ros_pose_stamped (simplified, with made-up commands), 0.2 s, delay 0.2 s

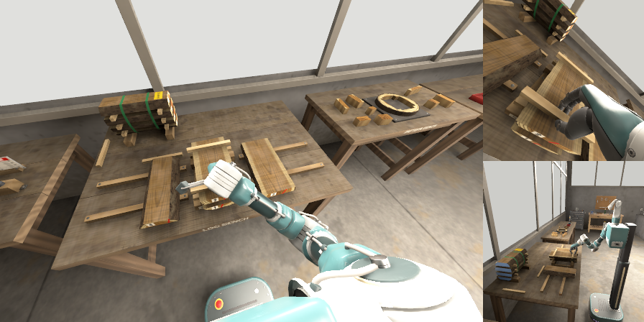R 458 -18 133, 4 0 -100, 100 2 4, 14, tips 15 32 124, 24 61 125, 6 60 125, -10 42 56, -22 42 51. Base. Head -15 50. Camera 127 -21 648, 62 -17 -77, -26 -97 0
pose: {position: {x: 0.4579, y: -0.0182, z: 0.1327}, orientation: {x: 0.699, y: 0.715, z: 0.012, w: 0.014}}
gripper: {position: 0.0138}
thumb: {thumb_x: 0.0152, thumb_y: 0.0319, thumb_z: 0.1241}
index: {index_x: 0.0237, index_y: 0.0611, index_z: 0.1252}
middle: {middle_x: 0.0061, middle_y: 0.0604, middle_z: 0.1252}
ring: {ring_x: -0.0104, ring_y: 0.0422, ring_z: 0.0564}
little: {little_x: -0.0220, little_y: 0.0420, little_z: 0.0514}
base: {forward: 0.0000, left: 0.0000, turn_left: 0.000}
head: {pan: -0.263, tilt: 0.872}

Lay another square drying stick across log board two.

pose: {position: {x: 0.4562, y: -0.0250, z: 0.1309}, orientation: {x: 0.694, y: 0.719, z: 0.014, w: 0.016}}
gripper: {position: 0.0199}
thumb: {thumb_x: 0.0149, thumb_y: 0.0288, thumb_z: 0.1244}
index: {index_x: 0.0239, index_y: 0.0648, index_z: 0.1252}
middle: {middle_x: 0.0063, middle_y: 0.0640, middle_z: 0.1255}
ring: {ring_x: -0.0106, ring_y: 0.0424, ring_z: 0.0562}
little: {little_x: -0.0213, little_y: 0.0411, little_z: 0.0520}
base: {forward: 0.0000, left: -0.0002, turn_left: 0.000}
head: {pan: -0.261, tilt: 0.872}
